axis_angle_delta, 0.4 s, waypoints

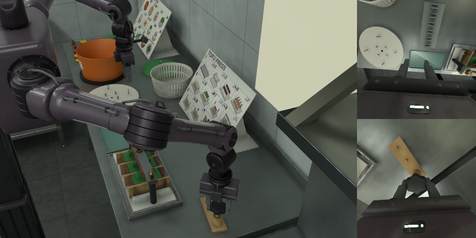R 511 -351 84, 0 0 -100, 79 -62 0, 48. L 409 319 232, 0 0 -100, 0 -100 0, 40. Base. Camera 124 -1076 1008, 28 77 -58, 94 -35 -2

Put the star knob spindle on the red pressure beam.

right position: -0.6 0.9 7.4; rotation: 0.05 -0.10 0.99 1.0; gripper: 3.6
left position: 0.0 0.0 0.0
base: 0.0 0.0 0.0
